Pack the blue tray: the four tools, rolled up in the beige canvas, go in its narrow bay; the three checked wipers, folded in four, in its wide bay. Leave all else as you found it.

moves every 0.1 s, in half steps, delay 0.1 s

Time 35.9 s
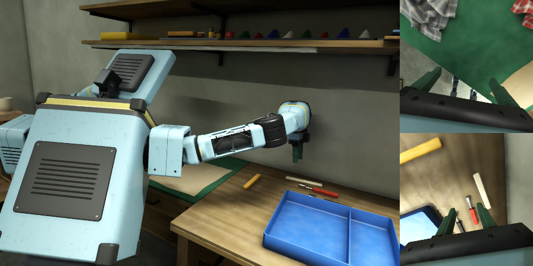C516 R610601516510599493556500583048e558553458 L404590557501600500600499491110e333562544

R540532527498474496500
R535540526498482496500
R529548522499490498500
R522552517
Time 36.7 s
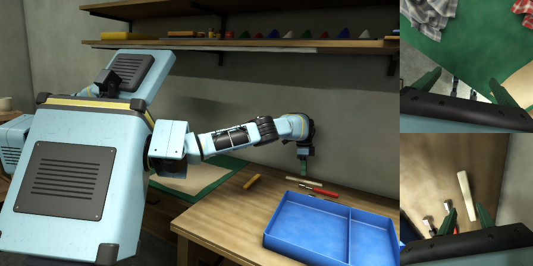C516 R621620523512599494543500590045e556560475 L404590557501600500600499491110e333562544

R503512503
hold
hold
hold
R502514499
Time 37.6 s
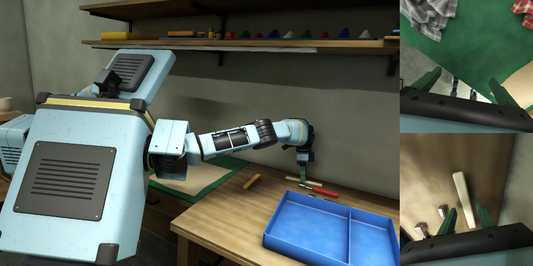C516 R622627523512599494543500590045e556563477 L404590557501600500600499491110e333562544

hold
hold
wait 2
R501502502
R501504502
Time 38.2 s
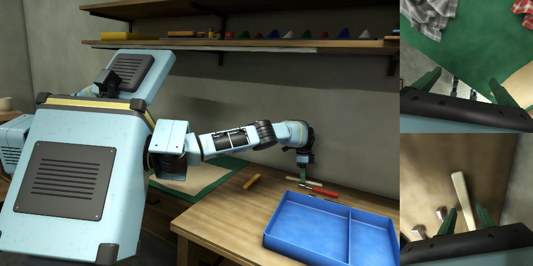C516 R622628523512599494543500590045e556564478 L404590557501600500600499491110e333562544

R500504500
R500504500
R500504500
R500504500
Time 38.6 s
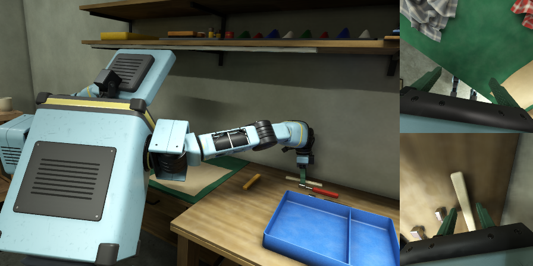C516 R622629523512599494543500590045e556564478 L404590557501600500600499491110e333562544

R500504500
R500504500
R500504500
R500504500
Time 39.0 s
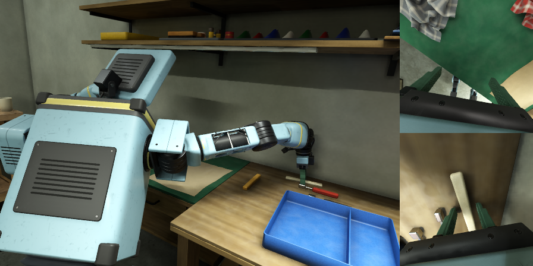C516 R622629523512599494543500590045e556564478 L404590557501600500600499491110e333562544

R500504500
R501504502
R501506502
R500500500
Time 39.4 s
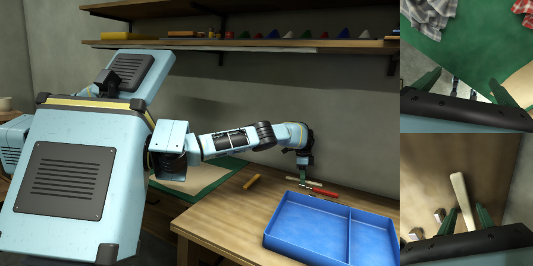C516 R622630523512599494543500590045e556565478 L404590557501600500600499491110e333562544

hold
hold
hold
hold
hold
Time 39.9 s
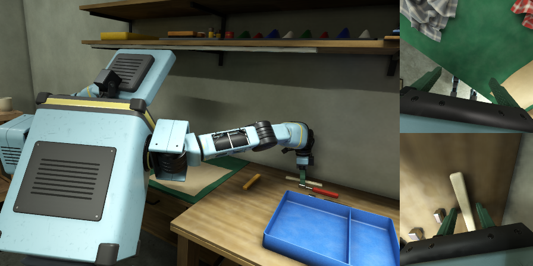C516 R622630523512599494543500590045e556565478 L404590557501600500600499491110e333562544

hold
R500498500500500500464
hold
hold
hold
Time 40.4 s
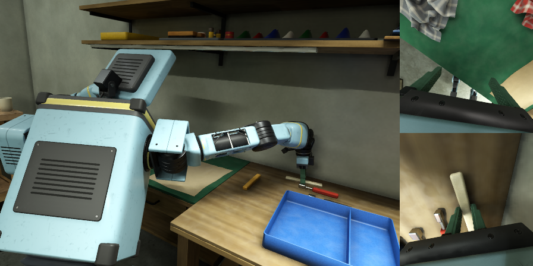C516 R622630523512599494543500590022e556565478 L404590557501600500600499491110e333562544

hold
hold
R496482500
R490462498
R480444498
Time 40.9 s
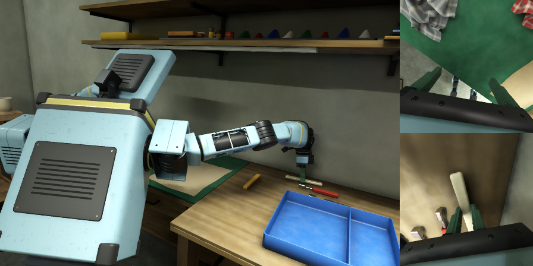C516 R621625523512599494543500590021e557562476 L404590557501600500600499491110e333562544

R466438497
R442450501500502500500
R422470507
R413488511500504500500e512514445
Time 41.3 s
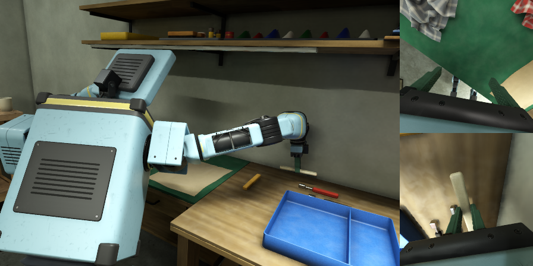C516 R609615524513599494544499590021e558557463 L404590557501600500600499491110e333562544

R409498510e511520459
R410502512501504502500e506518469
R407502511
R407500511499502503500
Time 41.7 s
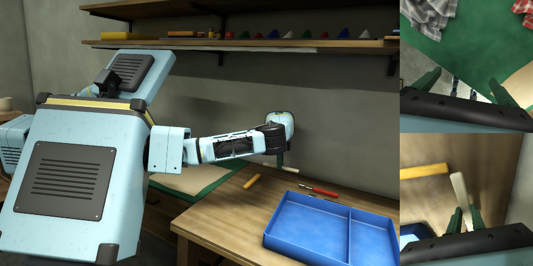C516 R589615526513599494546499589021e560562456 L404590557501600500600499491110e333562544

R410500512499504503500
R410502512
R410500512500502500500
R410500512500504500500
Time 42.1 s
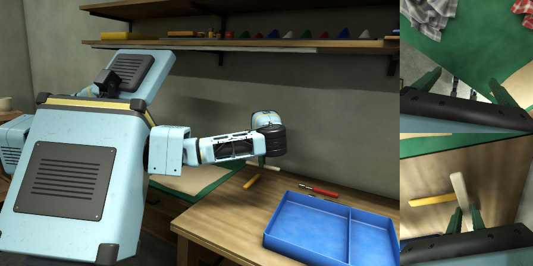C516 R569614529513599494548499588021e560560455 L404590557501600500600500491110e333562544

R410500512
R407500511501502502500
R408500513501502502500
R408502513501504502500e486468534
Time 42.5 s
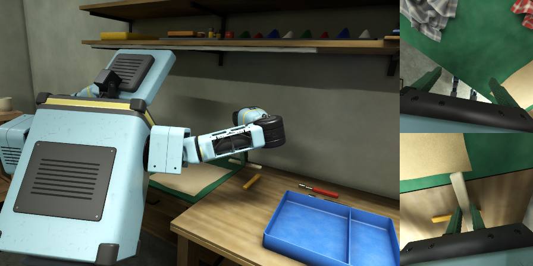C516 R548614532513599493550499587021e557552460 L404590557500600500600500491110e333562544

R410500512
R408500513499502503500
R409500515501504502500
R409500515
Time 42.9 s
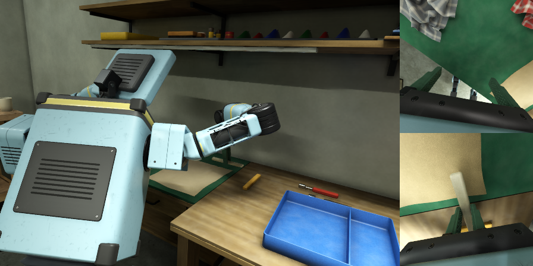C516 R528614534513599493552499585021e552543469 L404590557500600500600500491110e333562544

R408500513501502502500
R410506514499502503500
R415512514501504502500
R430526514501502502500
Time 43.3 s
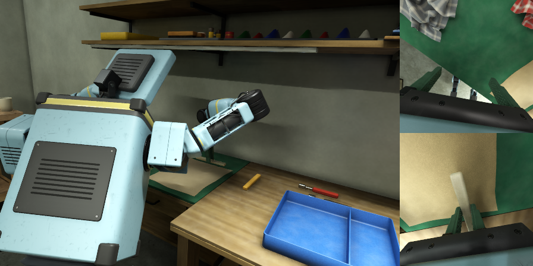C516 R509616537513599493554499584021e544535482 L404590557501600500600500491110e333562544

R447536514
R462540512
R473538509
R482530508
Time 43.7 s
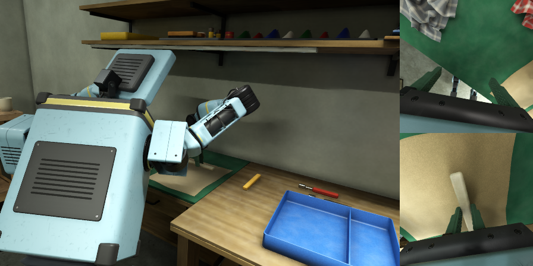C516 R500624539512599492554500584021e538535491 L404590557501600500600499491110e333562544

R487522505e499516518
hold
hold
hold
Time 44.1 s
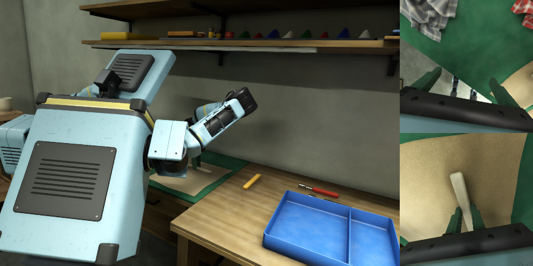C516 R498627540512599493554500584021e538537494 L404590557501600500600499491110e333562544

R500500500
hold
R500502500
R500504500
hold
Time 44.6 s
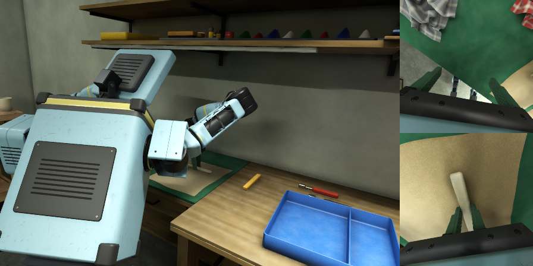C516 R498627540512599493554500584021e538537494 L404590557501600500600499491110e333562544

R500504500
R500504500
R500504500
R500504500
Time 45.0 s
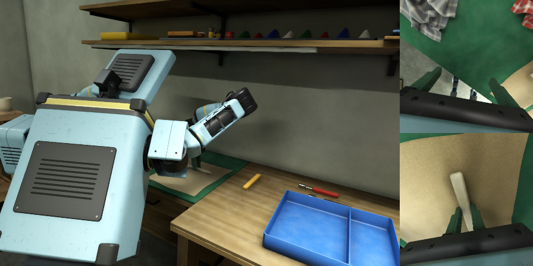C516 R498628540512599493554500584021e538537494 L404590557501600500600499491110e333562544

R500504500
R500504500
hold
R500500500
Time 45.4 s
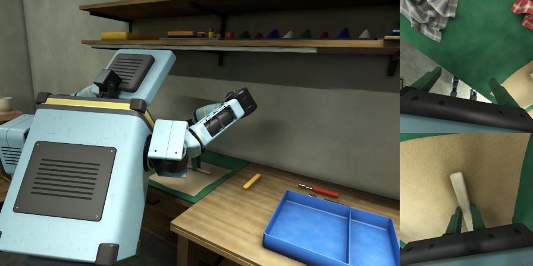C516 R498629540512599493554500584021e538538495 L404590557501600500600499491110e333562544

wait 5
R500500500500500500515
R500500500500500500513
hold
hold
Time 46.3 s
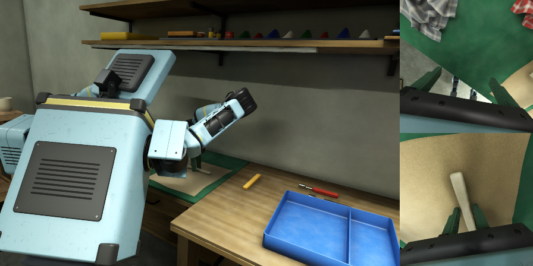C516 R498629540512599493554500584034e538538495 L404590557501600500600499491110e333562544

hold
hold
R500480500
R502460499500502500500
R509450496500506500500
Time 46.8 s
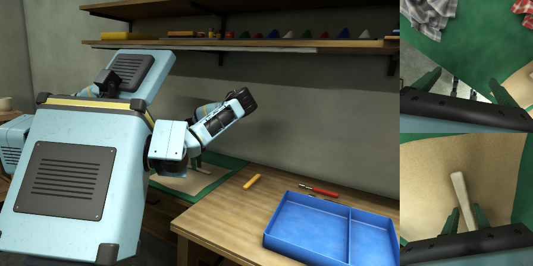C516 R498624540512599493555500584034e538536493 L404590557501600500600499491110e333562544

R518452492500512500500
R529468488503522501500
R537486484504530500503
R542496482503534501500
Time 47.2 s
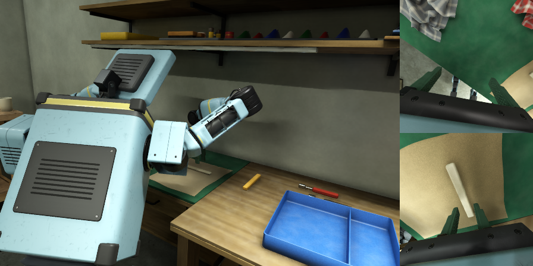C516 R504617537510599493567498574034e542535484 L404590557501600500600499491110e333562544

R544496481503534501500
R546496481504534500500
R544498481504534498500
R544498481502534499500
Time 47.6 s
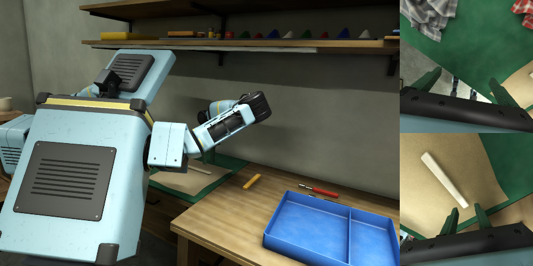C516 R514616533508599493584497554037e549539474 L404590557501600500600499491110e333562544

R545496483503534501500
R545496483503534501503
R544498481503534501500
R544498481504532500500
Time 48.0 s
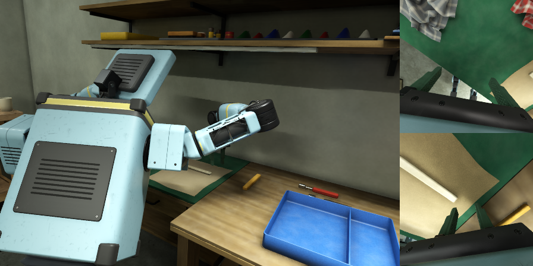C516 R524616529505600494595497530040e554545465 L404590557501600500600499491110e333562544

R546498481504534498500
R544498481502534499500
R544496481503534501500
R545496483503534501500e519564464
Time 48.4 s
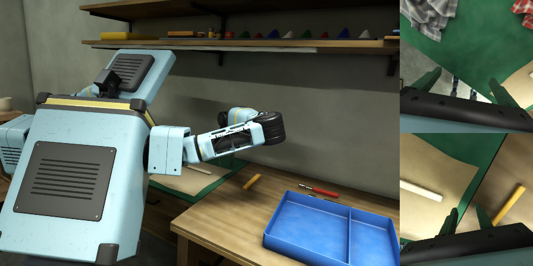C516 R534615525503600495600497504040e558555455 L404590557501600500600499491110e333562544

R544498481502534499503e517572469
R539500484502530499500e510550472
R533498486502524499500e502512473
R533496486502524499500
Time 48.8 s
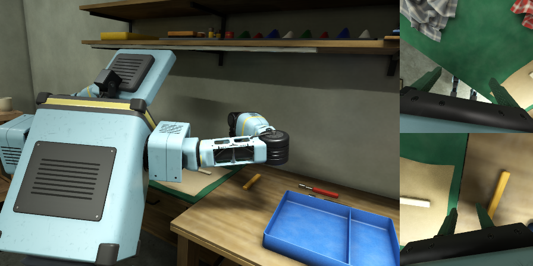C516 R542615522501600497598498481043e560565449 L404590557501600500600499491110e333562544

R539498484502530499500
R542498482503532501500
R541500483504532500500
R537504484504532500500
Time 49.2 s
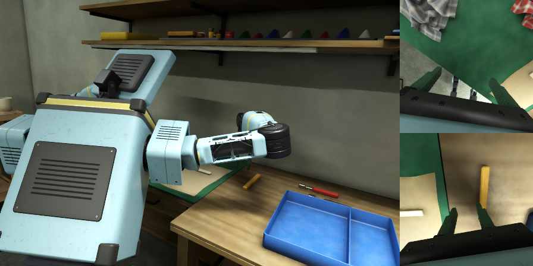C516 R551614518500600499591499458043e558556442 L404590557501600500600499491110e333562544

R535510485503524501500
R533516486502514499500
R529528486
R523534488500502500500
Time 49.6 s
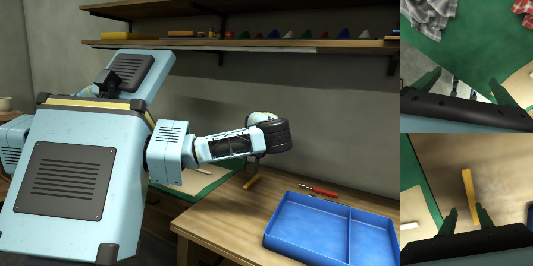C516 R558619515500600500585500447043e556552438 L404590557501600500600499491110e333562544

R518528490
R510520493
R506510498
hold
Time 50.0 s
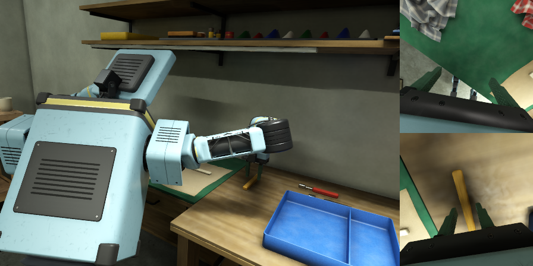C516 R561623514500600500585500447043e556553438 L404590557501600500600499491110e333562544

hold
R497512499
R497524499
R499526498
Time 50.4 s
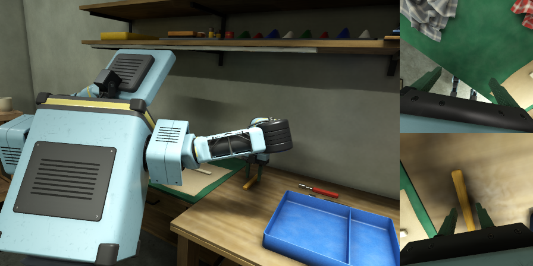C516 R561626514500600500585500447043e557553438 L404590557501600500600499491110e333562544

R499520498
R499512498
R500504500
hold
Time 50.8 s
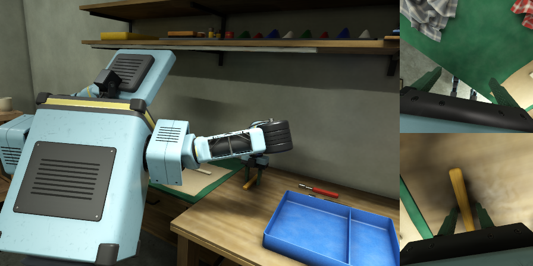C516 R561629513500600500585500447043e557554439 L404590557501600500600499491110e333562544

hold
R500500500500500500466
hold
hold
hold
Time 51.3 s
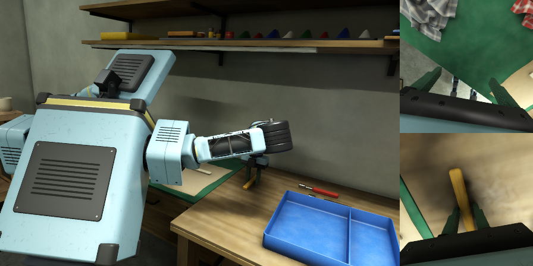C516 R561629513500600500585500447022e557554439 L404590557501600500600499491110e333562544

hold
hold
R496482502498494501500
R493462503498488501500
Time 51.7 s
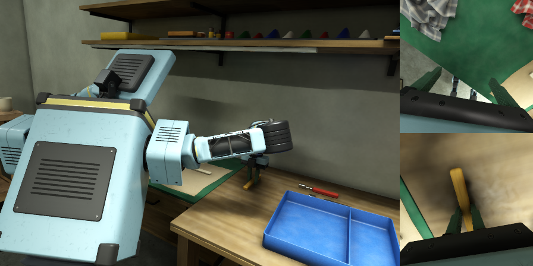C516 R560627513500600500586500448021e557554439 L404590557501600500600499491110e333562544

R483446507499482498500
R472442512499478498500
R468458511500474500500
R466480512499470503500
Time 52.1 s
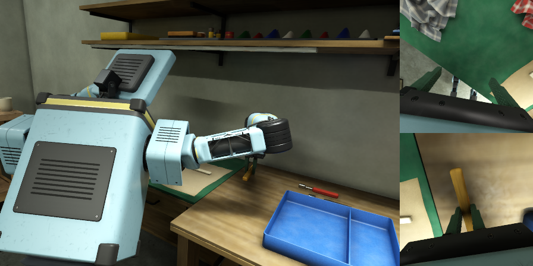C516 R555616515501600500593499463021e557553439 L404590557501600500600499491110e333562544

R464492513498468501500
R460496513500468500500
R453498513500468500500
R453500513500468500500
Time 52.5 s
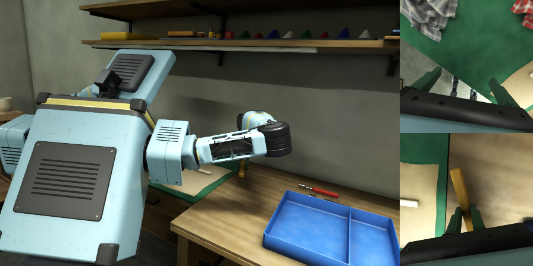C516 R546615518501600499599499487021e558557442 L404590557501600500600499491110e333562544

R452502516501466502500e514552527
R451500517501468502500e514568538
R452500516500468500500
R455502512498470501500e506624556
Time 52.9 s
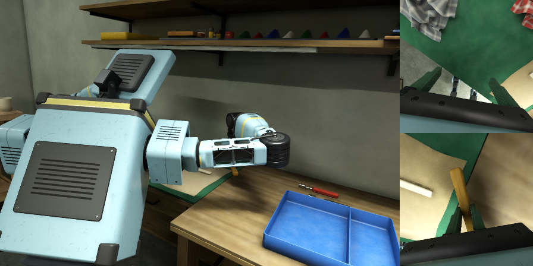C516 R536615522500600500599500513021e561572450 L404590557501600500600499491110e333562544

R456502514498470501500e497620564
R454502515500468500500e489578561
R452500514500468500500e489544552
R452500514500468500500e490526548
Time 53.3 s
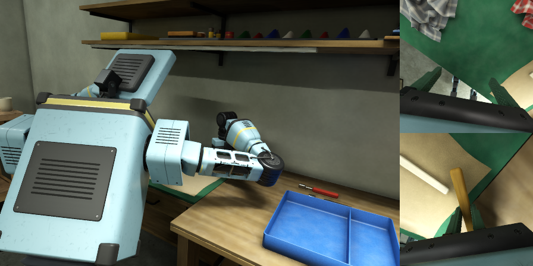C516 R526615524500600500593500536021e560591463 L404590557501600500600499491110e333562544

R452500516500468500500e492514542
R452500516500468500500e491504541
R452500514500468500500e491500541
R453500513501468502500e488500540
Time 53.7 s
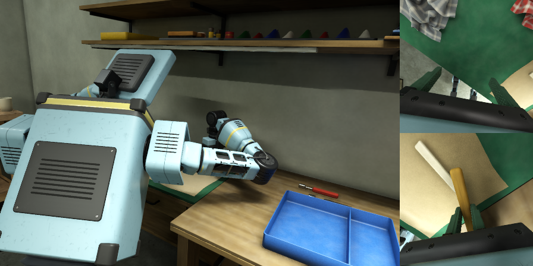C516 R515615528501600500581499558021e558592473 L404590557501600500600499491110e333562544

R453500513501468502500e487502540
R454502515500468500500e486500543
R458504513500470500500e486496539
R464504513501472502500e490494528
